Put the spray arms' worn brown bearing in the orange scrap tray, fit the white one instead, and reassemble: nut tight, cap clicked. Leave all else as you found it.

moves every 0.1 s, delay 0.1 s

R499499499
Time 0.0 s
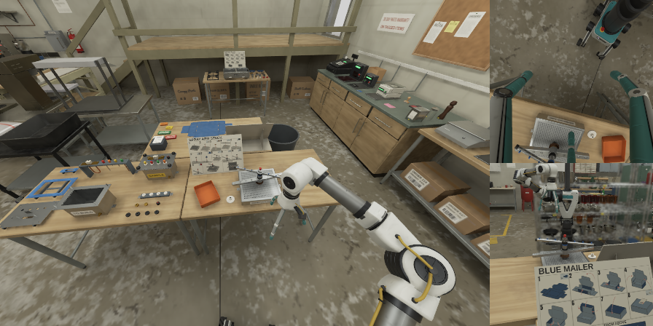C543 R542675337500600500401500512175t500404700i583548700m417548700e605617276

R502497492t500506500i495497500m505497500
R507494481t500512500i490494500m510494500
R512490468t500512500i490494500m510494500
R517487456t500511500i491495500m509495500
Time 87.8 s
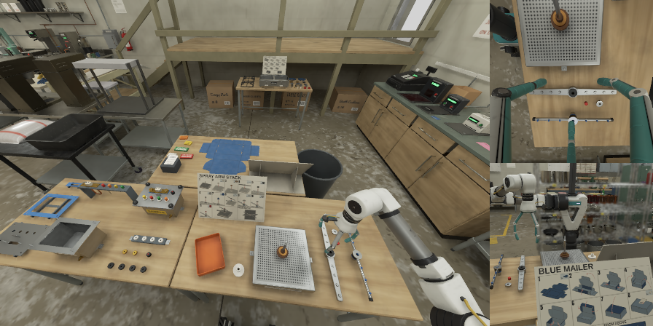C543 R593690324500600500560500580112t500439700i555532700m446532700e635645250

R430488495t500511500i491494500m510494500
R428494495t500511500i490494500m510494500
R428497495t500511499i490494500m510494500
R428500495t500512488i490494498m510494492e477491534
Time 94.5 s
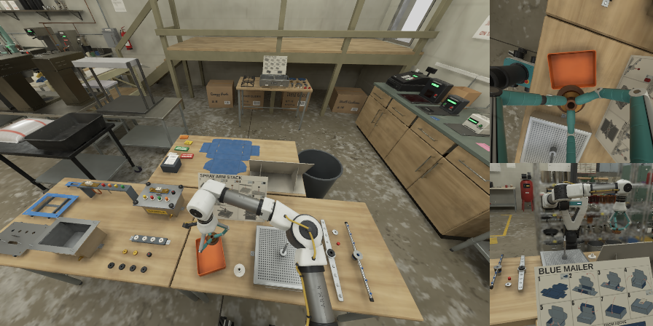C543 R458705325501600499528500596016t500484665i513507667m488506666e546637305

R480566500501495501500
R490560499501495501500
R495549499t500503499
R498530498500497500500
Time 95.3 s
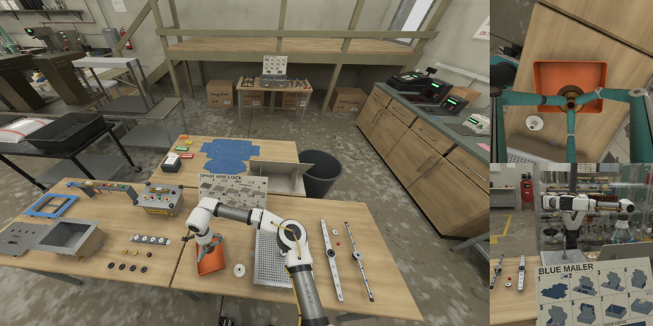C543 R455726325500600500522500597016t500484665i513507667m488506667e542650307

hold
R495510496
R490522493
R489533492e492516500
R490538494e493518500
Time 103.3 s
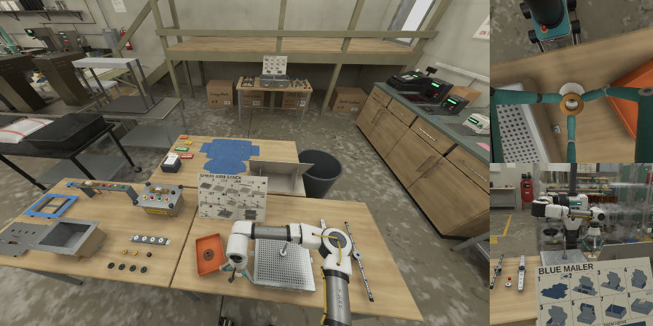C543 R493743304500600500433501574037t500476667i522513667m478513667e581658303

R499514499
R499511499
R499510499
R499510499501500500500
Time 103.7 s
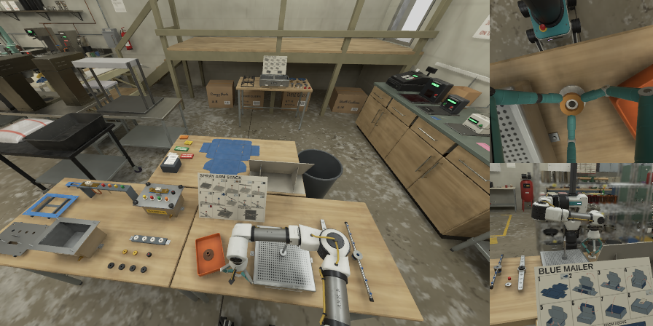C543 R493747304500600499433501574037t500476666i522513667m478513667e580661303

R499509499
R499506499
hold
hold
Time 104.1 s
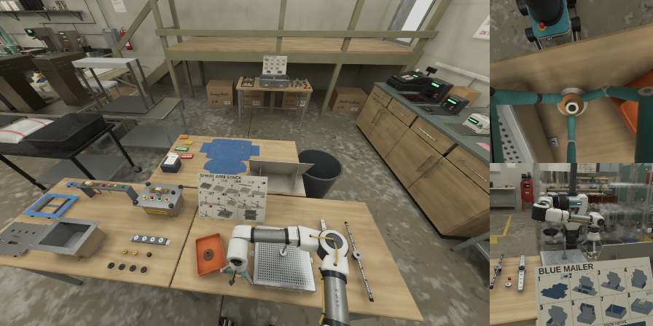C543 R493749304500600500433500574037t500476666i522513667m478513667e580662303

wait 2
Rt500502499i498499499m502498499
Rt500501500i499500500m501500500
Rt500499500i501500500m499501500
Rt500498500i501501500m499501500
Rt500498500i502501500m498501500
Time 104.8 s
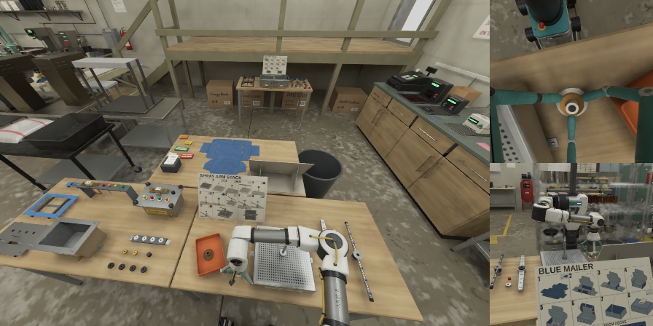C543 R493749304500600500433500574039t500475667i523513668m477514668e580662303

hold
R499497500t500499500
R498494500
R498492500t500498501
hold
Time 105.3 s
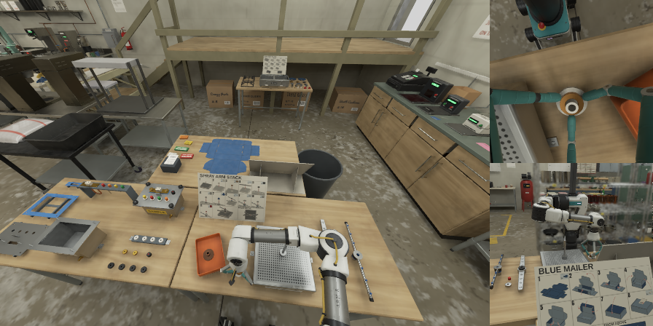C543 R493748305500600500433500574043t500473667i524514668m476515668e580662303

hold
hold
hold
Rt500503500i498498500m502498500
Rt500505500i496497500m504497500
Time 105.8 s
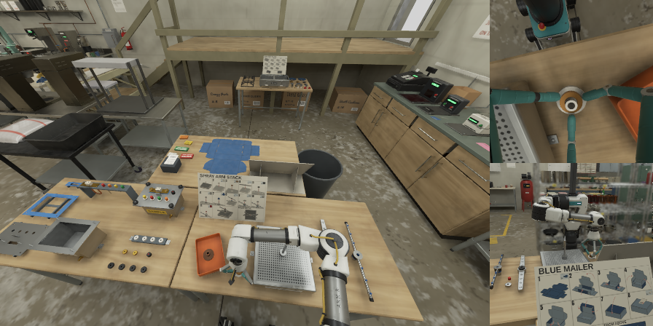C543 R493747305500600500433500574041t500474668i523513668m477513668e580661303

Rt500505500i496497500m504497500
Rt500505500i495498500m505498500
Rt500505500i495498500m505498500
Rt500505500i495498500m505498500
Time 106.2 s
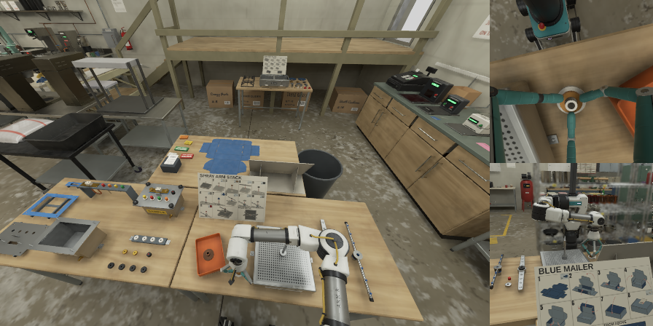C543 R493747305500600500433500574029t500479668i518511668m482511668e580661303

Rt500505500i496497500m504497500
Rt500500499i496497500m504497500
Rt500499500i496497500m504497500
Rt500503498i498499498m502499498
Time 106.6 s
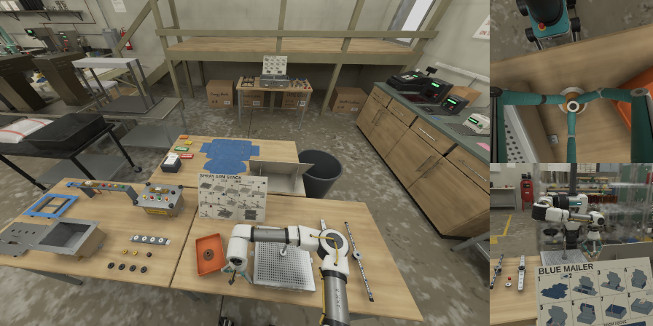C543 R493747305500600500433500574021t500481667i514507668m486508668e580661303

Rt500506498i495498497m505498497
Rt500508496i493497495m507496495
Ri493497496
Rm507497496
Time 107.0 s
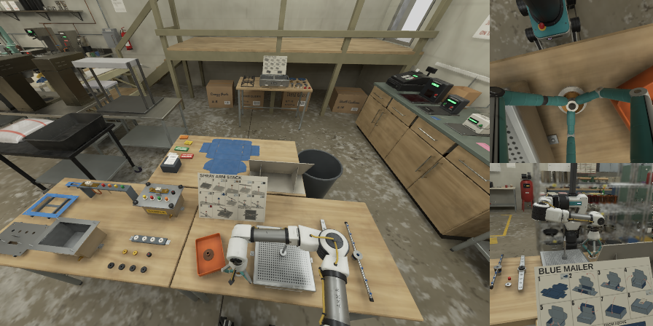C543 R493747305500600500433500574016t500487665i513507667m486507667e580661303

Rt500503499
hold
hold
R499484499
R499469499500502500500
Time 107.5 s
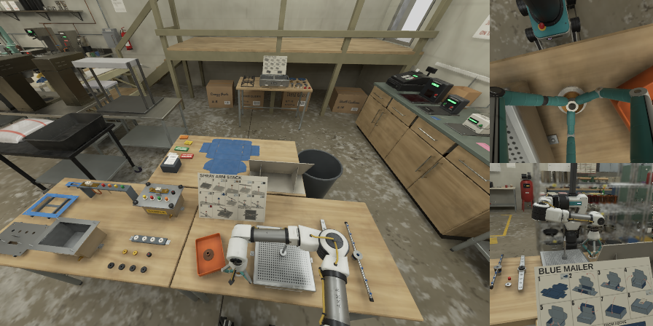C543 R493745304500600500433500575016t500487665i514507667m486507667e580661303

R499450499500506500500
R499438499500509500500
R499429499500512500500e503462495
R500426499500513500500e503458493
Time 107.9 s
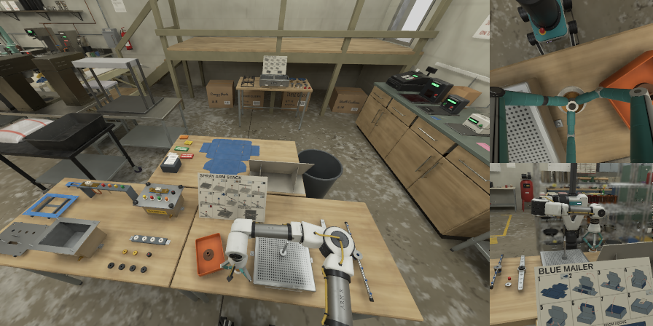C543 R493726305500600500441499581016t500487665i514507667m486507667e581652302

R504425500500514499500
R509426502499515499500
R518430504499516500500
R529435507500517500500
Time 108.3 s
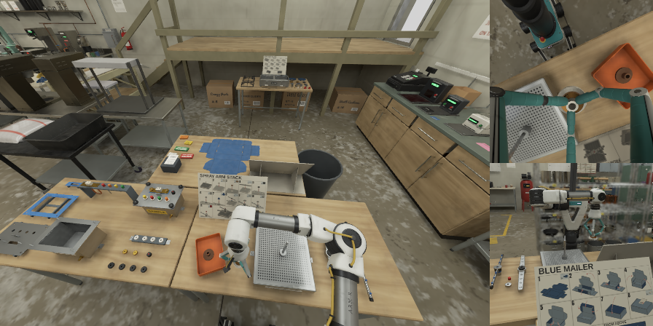C543 R497703306500600500456500590016t500487665i514507667m486507667e584639299

R543446511500518500500
R553457514500518500500
R562471516500518500500e550493469
R567482517500516499500e551499467
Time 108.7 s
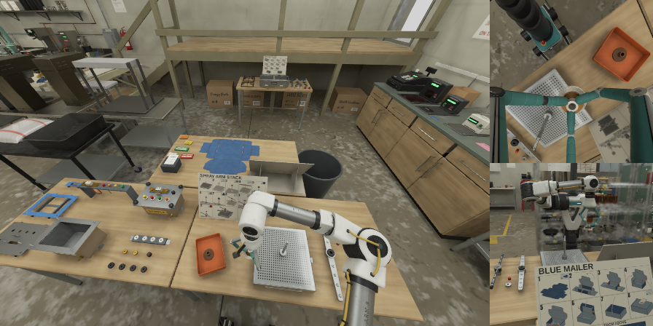C543 R511691310499600500472500596016t500487665i514507667m486507667e597634291

R569490517500515499500e550504466
R570495518500515499500e548508465
R570498519500515499500i492498497m508498496
R567500517500515499500
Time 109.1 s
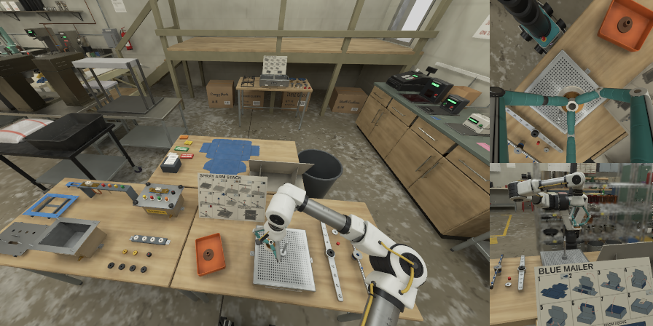C543 R536689317500600500491500600016t500487665i514507667m486508667e612635280

R552509513500513499500
R535516509500509499500m508497496
R518515504500505499500
R507509501
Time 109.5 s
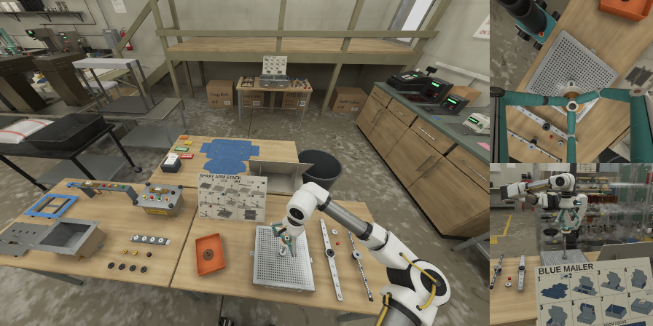C543 R547693320500600500500500600016t500487665i514507667m487508667e619640273

Ri492499496
hold
hold
Ri492498496
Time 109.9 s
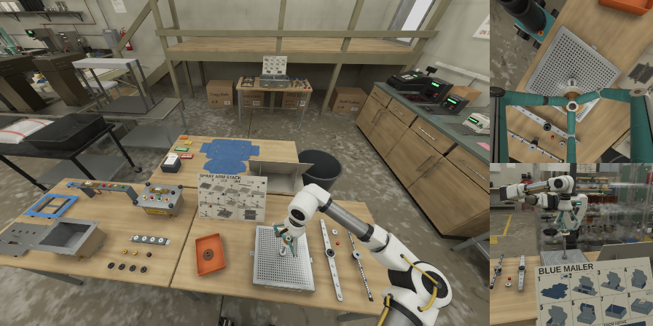C543 R548694320500600500501500600016t500487665i513507667m486508667e620640273

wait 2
R499504499t500502500
R499511499
R499516499
R499519500t500502499
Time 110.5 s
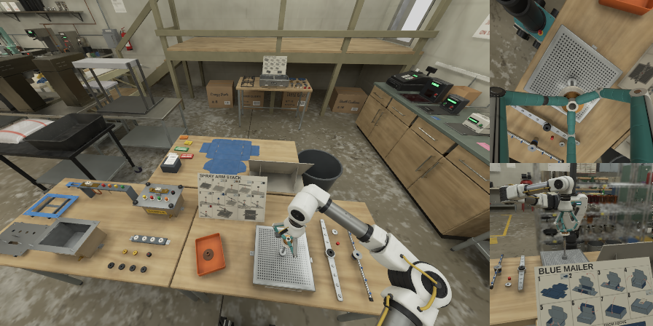C543 R548696320500600500501500600016t500487666i513507667m486508667e620642273

R499522499e506509496
R499525499
R499529499
R499531499
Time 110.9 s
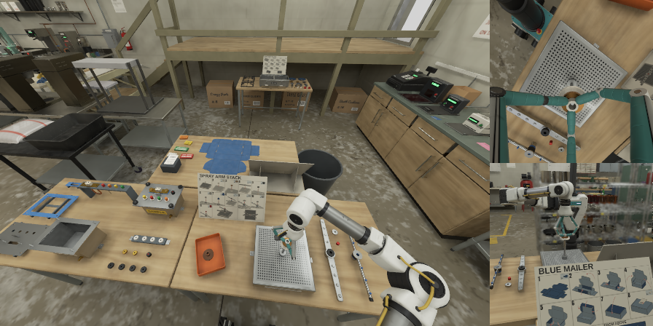C543 R548703320500600500501500600016t500487666i513507667m486508667e621644273

R499532499
R499532499
R499532499
R499532499
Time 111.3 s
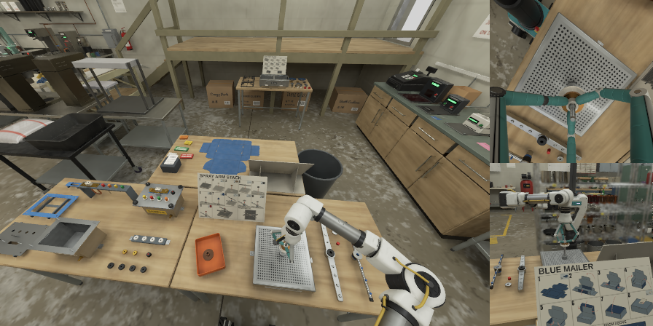C543 R548714320500600500501500600016t500487666i513507667m487508667e622649273

R499531499
R499528499
R499523499e504509497
R499518499
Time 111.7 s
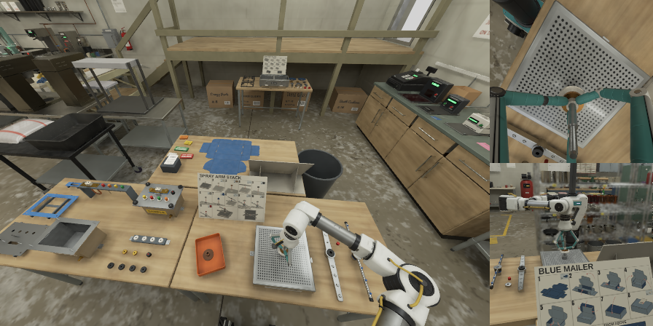C543 R548724320500600500501500600016t500487666i513507667m487508667e623653273

R499513499
R499511499
R499507499
hold
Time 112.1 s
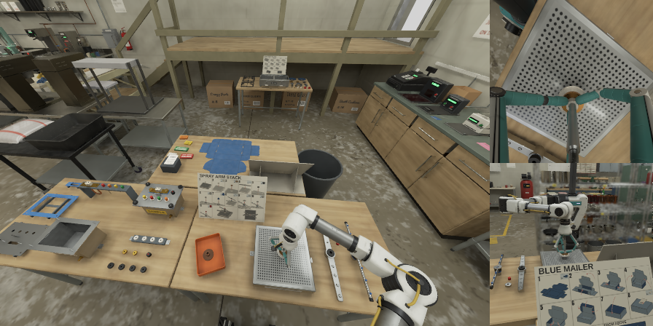C543 R548729320500600500501500600016t500487666i513507667m487508667e623655273

hold
hold
hold
R499499499t500501499i496499498m504499498
Rt500501500i499500500m501500500
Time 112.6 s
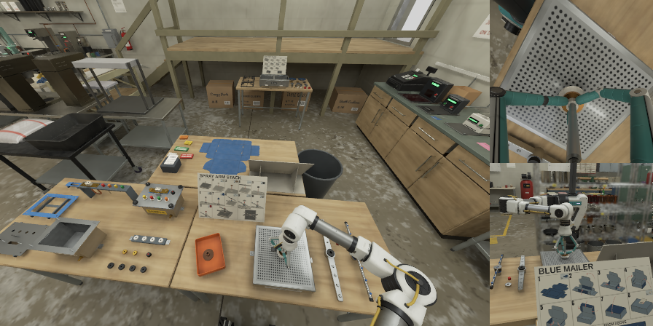C543 R548730320500600500501500600017t500487666i514507667m486508667e623655273

Rt500499500i501500500m499500500
Rt500498500i501501500m499501500
Rt500497500i502501500m498501500
Rt500497500i502502500m498502500
Rt500493501i505504500m495503500
Ri504503500
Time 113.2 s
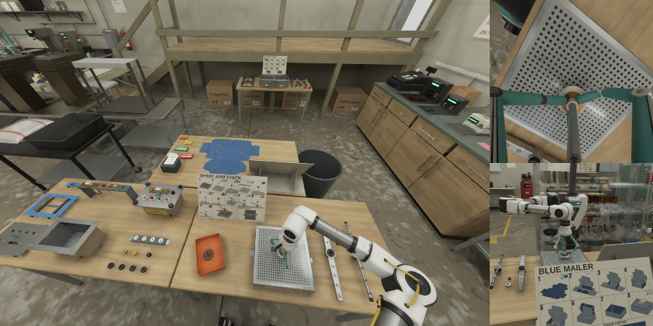C543 R548730320500600500501500600024t500483666i516509667m483510667e623655273

Rt500495501
hold
R499491499
R499478499
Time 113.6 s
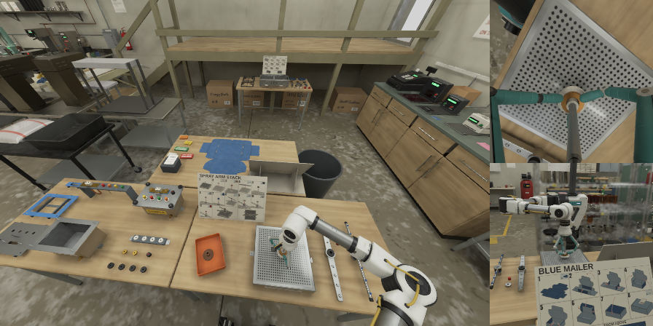C543 R548730320500600500501500600034t500477667i520512667m480512667e623655273

R499463499
R499450499
R498443499e498476498
R498439499e497474498
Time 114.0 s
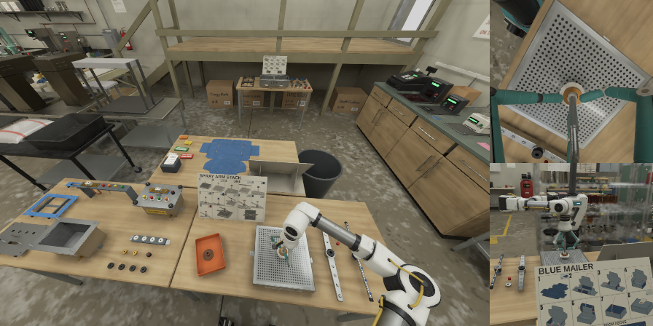C543 R548718320500600500501500600034t500477667i520512667m480512667e622650272

R499438499e496473498
R499437499
R499442499
R499450499
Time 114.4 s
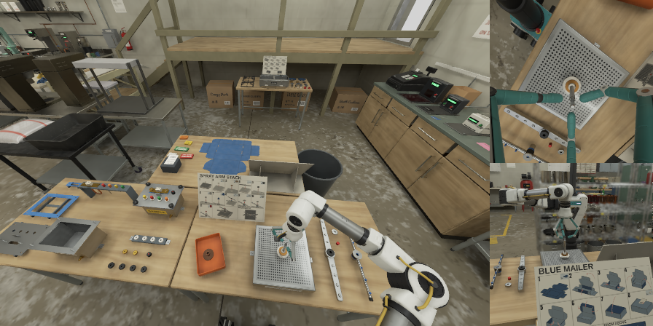C543 R548699321500600500501500600034t500477667i520512667m480512667e621641273

R498464499
R498478499
hold
R499496499
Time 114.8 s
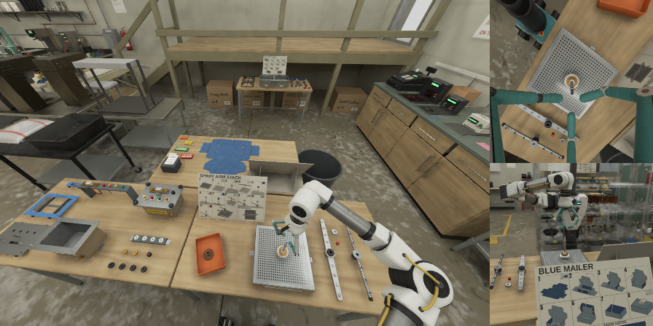C543 R548688321500600500501500600034t500477667i520512667m480512667e619638273

hold
hold
Rt500497504i503501504m498501504
Rt500481518i515509518m485509518
Rt500455530i538522530m462522530
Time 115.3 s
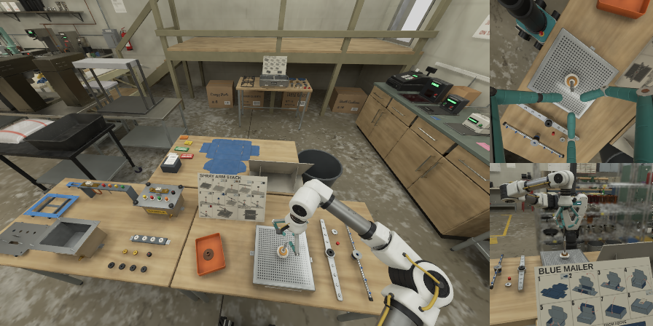C543 R548688321500600500501500600047t500469676i526515675m474515675e619638273

Rt500441524i546527525m454527525
Rt500454511i538522512m462522512
Ri524514501m476514501
Rt500492499
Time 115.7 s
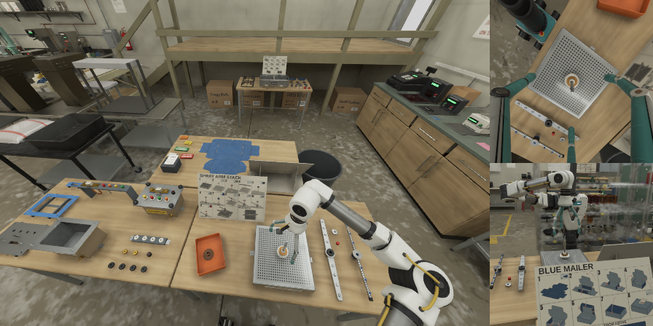C543 R548688321500600500501500600171t500406700i579545700m422545700e619638273

Rt500497499
hold
R507499500500502500500t500506500i495497500m505497500
R521499500500504500500t500512500i490494500m510494500
